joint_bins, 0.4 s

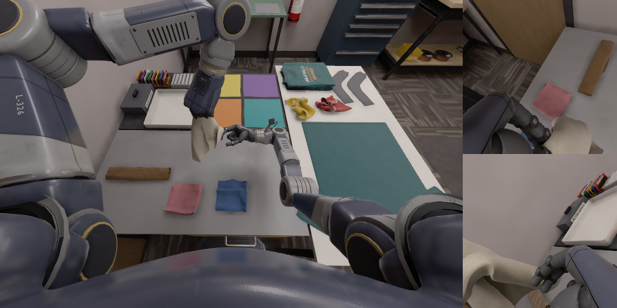R joints -2 36 6 31 86 -90 -24, 496 26 962, -59 81 0, 81 59 0, 31, tips 15 24 124, 24 70 126, 6 70 125, -10 40 66, -21 39 60. L joints 13 109 -91 80 111 -115 -142, 448 85 1187, 36 0 -93, 78 -56 29, 0, tips 15 -37 125, 26 -48 125, 8 -49 125, -10 -43 56, -22 -42 51. Torso joints 685. Base. Head 0 60. Camera 101 0 1529, 50 0 -87, 0 -100 0

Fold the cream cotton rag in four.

116 121 129 139 131 135 131 82 128 128 128 128 128 128 128 128 128 128 128 128 128 128 128 128 128 128 128 128 128 128 0 128 128 128 128 128 128 128 128 128 128 128 128 128 128 128 128 128 128 128 128 128
